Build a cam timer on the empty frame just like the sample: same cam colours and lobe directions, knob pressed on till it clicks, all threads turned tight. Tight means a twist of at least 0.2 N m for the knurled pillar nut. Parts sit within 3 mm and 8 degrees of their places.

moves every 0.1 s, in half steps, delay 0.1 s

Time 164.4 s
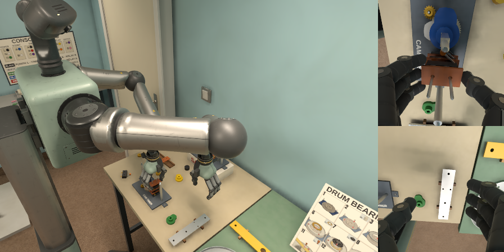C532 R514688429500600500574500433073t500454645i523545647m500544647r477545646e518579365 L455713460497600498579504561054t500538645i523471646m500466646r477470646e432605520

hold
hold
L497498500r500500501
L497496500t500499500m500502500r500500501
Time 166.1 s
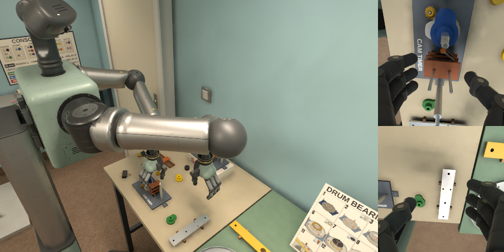C532 R514688429500600500574500433073t500454645i523545647m500544647r477545646e518579365 L455708460497600498579504562065t500543645i523460647m500460647r477459646e432601521

L509436513500506500500t500495500i500505500m500505500r500505500
L526434528499510501500t500495500i500505500m500505500r500505500
L550454552499518501500t500495500i500505500m500505500r500505500
L571480571499526501500t500495500m500504500r500504500
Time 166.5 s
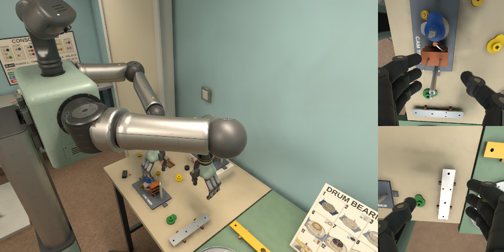C532 R514687429500600500574500433073t500454645i523545647m500544647r477545646e518579365 L462696466496600498584504555054t500537645i523466646m500465647r477465646e431592525

L580506578500532500500i500502500m500502500r500502500
L577528575500536500500t500499500m500501500
L568552565500536500500t500498500i500501500m500501500r500501500e518514472
L553568555500532500500t500499500e521530464
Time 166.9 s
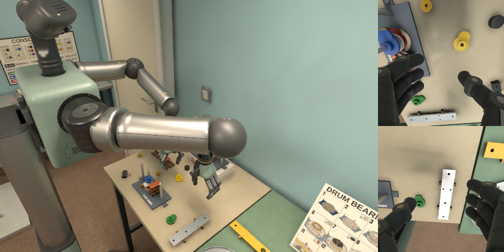C532 R514688429500600500574500433073t500454645i523545647m500544647r477545646e518579365 L479702482494600499595506532049t500534645i523468647m500467647r477467646e433591523

L534576537499526499500e517544465
L516574521499520499500e513546467
L502564509501512499500
L499548501501506499500
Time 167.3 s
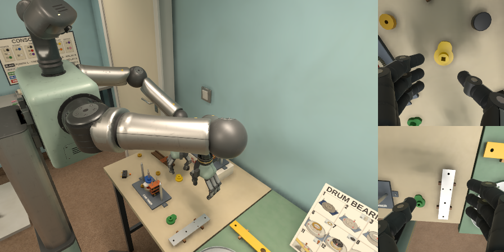C532 R514688429500600500574500433073t500454645i523545647m500544647r477545646e518579365 L484717488494600499598506517048t500534645i523468647m500468647r477468646e436600516

L497526500
hold
hold
hold
L496520501500500497500t500498500i500502500m500502500r500501500
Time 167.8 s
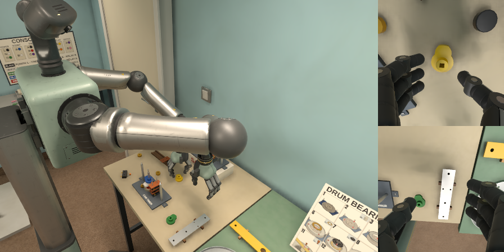C532 R514688429500600500574500433073t500454645i523545647m500544647r477545646e518579365 L484721488494600499599506516048t500534645i523468647m500468647r477468646e436602515

L493540501t500495500i500505500m500505500r500505500
L493538501501502499500t500492500i500508500m500509500r500508500
L497524500t500489500i500511500m500511500r500511500
L496512498t500488500i500512500m500512500r500512500
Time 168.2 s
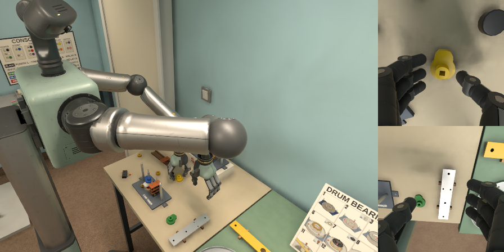C532 R514688429500600500574500433073t500454645i523545647m500544647r477545646e518579365 L484728488495600500599505515037t500529645i523474647m500474647r477473646e435607512

Lt500488500i500511500m500511500r500511500
Lt500497499i500501499m500502499r500501499
Lt500497498i500499499m500502498r500499499
Lt500495497i500499499m500504497r500499499
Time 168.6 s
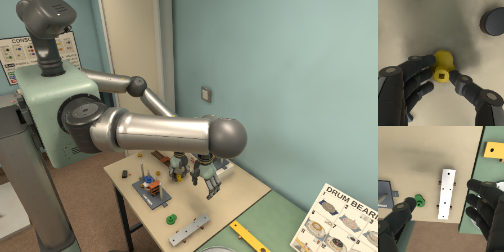C532 R514688429500600500574500433073t500454645i523545647m500544647r477545646e518579365 L484729488495600500599505515023t500520645i523484647m500480648r477483646e435608512

hold
hold
Lm500505499
L497498500
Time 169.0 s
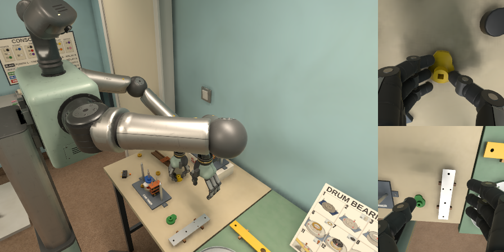C532 R514688429500600500574500433073t500454645i523545647m500544647r477545646e518579365 L484729488495600500599505515023t500519644i523482646m500478647r477482645e435608512

hold
hold
R505512520 L497472500
R515530543 L493442498500498500500
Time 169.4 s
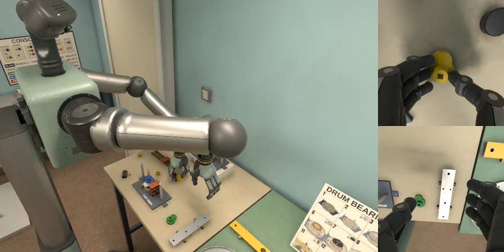C532 R515689431500600500574500433073t500454645i523545647m500544647r477545646e518580367 L484727488495600500599505515023t500519644i523482646m500478647r477482645e435606513

R521542565 L480424494500494500500
R526550576 L461422484500488500500
R529554582 L439424475499480501500
R529558582 L424428467499472501500
